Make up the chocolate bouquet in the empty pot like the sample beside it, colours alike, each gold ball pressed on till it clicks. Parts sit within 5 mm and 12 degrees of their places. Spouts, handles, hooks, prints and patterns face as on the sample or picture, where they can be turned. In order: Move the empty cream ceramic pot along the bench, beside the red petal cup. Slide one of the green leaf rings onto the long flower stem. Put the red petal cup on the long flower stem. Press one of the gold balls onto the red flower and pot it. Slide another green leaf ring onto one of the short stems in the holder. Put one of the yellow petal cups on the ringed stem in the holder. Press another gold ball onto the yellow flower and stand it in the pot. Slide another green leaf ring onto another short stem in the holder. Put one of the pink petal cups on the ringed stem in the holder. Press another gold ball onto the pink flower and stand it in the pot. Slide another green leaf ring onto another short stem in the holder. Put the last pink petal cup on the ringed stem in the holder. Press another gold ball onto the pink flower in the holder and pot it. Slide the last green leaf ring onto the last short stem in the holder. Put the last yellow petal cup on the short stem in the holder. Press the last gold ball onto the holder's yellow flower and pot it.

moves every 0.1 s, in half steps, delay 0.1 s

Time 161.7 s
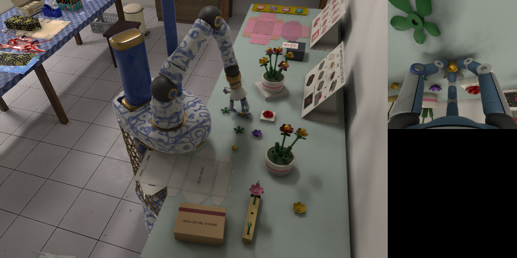C544 R551763548524593473595482524020t500482646i515509646m485509646e508631545

R494494508
R490490513t500503498i497497498m503497498
R488488517m503498498
R487490518
R490494517i497498499
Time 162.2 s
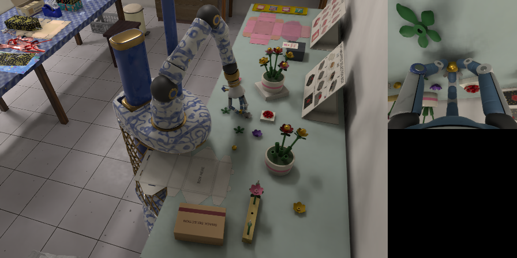C544 R549761551524593473595482524020t500482646i515509646m485509646e506629545

R495498511m502498499
R498500504
hold
hold
R501500507507498510500
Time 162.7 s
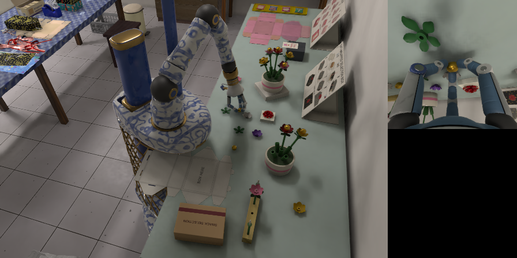C544 R548761553524593473595482524020t500482646i516509647m485509646e505629546

R505500513512496518500
R510500517515494524500
R508500521518492528500i496497498m502497499
R508502521520492529500i497497498
R509504519519492526500i496497498
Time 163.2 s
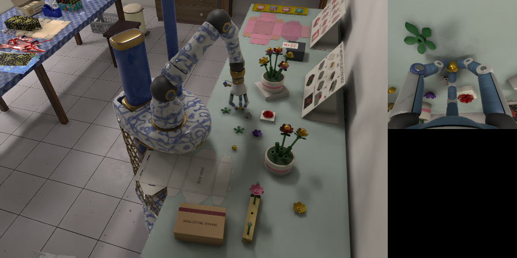C544 R548761558507599485596497528020t500482646i515509646m484509646e516630535

R507508514512494516500t500504498m504497498
R502512505508498508500t500503499i497497499m503497499
Rt500501500i499499500m501499500
Rt500499500i501500500m499500500
R500502500t500499500i501501500m499501500
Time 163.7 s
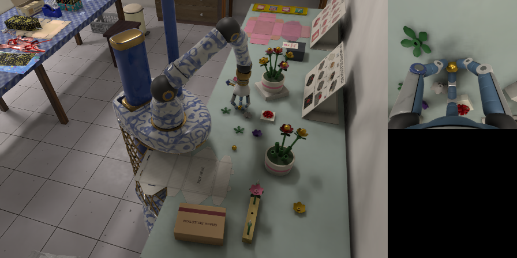C544 R549763560497600494595504531021t500481647i515509646m484508647e524634526

Rt500498500i502501500m498501500
Rt500498500i502502500m497502500
Rt500497500i503502500m497502500
Ri503502500m497502500
hold
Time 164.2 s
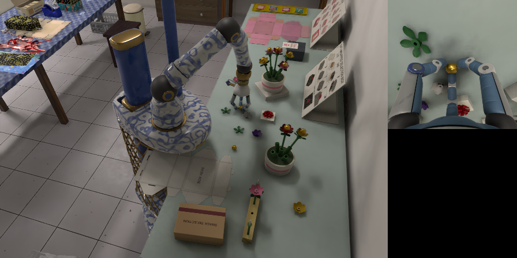C544 R549764560497600494595504531027t500478647i518511646m481510647e524634526

Rm499501500
R500496500
R500486500i501500500
R500476500500498500500
R499470497501490498500
R497470497503482497500
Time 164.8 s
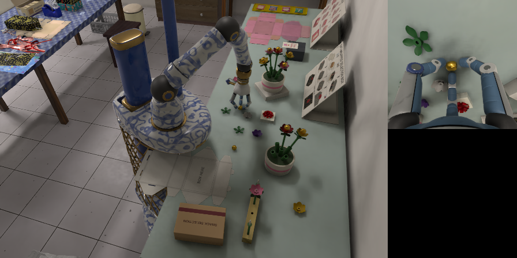C544 R549761560498600494595504531031t500477647i521512647m479512647e523632525

R497480497506474496500
R499490497506470496500
R499496497509466495500
R497498497509466495500
R498496495509466495500
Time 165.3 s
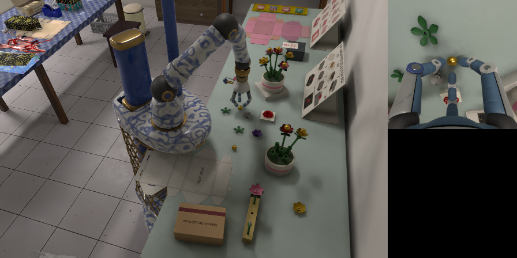C544 R549756560502600499585499553031t500477647i521512647m479512647e521628520

R497496497507466494500
R497498497507466494500
R500498496509468495500
R500496496509468495500
R499496497509468495500
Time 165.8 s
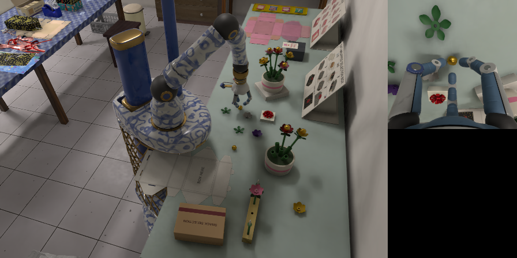C544 R548756559506600507566491575031t500477647i521512647m479512647e522626515

R497498497507468494500
R499498497506474496500
R499498497505484498500
hold
hold
